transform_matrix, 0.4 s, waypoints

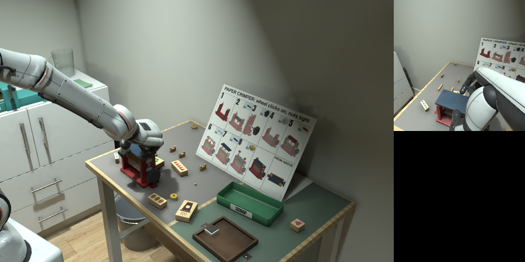R 613 7 115, 16 47 -87, 97 -24 4, 31, tips 21 31 159, 23 102 161, 9 64 89, -15 61 79, -31 59 72. Base. Camera -265 -853 831, 73 50 -47, 56 -83 0
matrix: 0.191 0.969 0.156 0.613 0.850 -0.243 0.467 0.007 0.490 0.043 -0.870 0.115; gripper: 0.031; thumb: 0.021 0.031 0.159; index: 0.023 0.102 0.161; middle: 0.009 0.064 0.089; ring: -0.015 0.061 0.079; little: -0.031 0.059 0.072
base: 0.000 0.000 0.000

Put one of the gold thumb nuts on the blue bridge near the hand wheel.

matrix: 0.190 0.969 0.157 0.611 0.851 -0.243 0.467 0.007 0.490 0.045 -0.870 0.147; thumb: 0.023 0.030 0.160; index: 0.023 0.103 0.161; middle: 0.009 0.062 0.099; ring: -0.015 0.059 0.084; little: -0.031 0.057 0.077
